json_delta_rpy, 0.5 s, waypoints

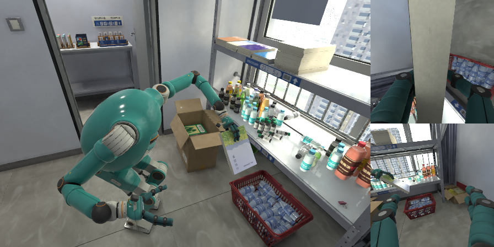R 331 -386 768, 91 41 -7, 40 -91 -8, 126, tips 0 -75 146, 12 74 147, -12 74 147. L 608 166 720, 54 -63 -56, -36 43 -83, 19, tips 0 34 145, 12 -2 145, -12 -1 145. Base. Camera 488 -852 1459, -16 82 -54, 98 20 2

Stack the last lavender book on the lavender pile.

{"right": {"position": {"x": -0.5, "y": -0.2, "z": 0.1}}, "left": {"position": {"x": 5.9, "y": 20.0, "z": 92.3}, "rotation": {"roll": -5.6, "pitch": -5.1, "yaw": 13.2}, "grip": 0.03, "thumb": {"thumb_x": 0.0, "thumb_y": -27.5, "thumb_z": -8.1}, "index": {"index_x": 0.0, "index_y": 18.8, "index_z": -11.8}, "middle": {"middle_x": 0.0, "middle_y": 20.9, "middle_z": -13.9}}, "base": {"forward": 0.0, "left": -0.2, "turn_left": 0.0}}
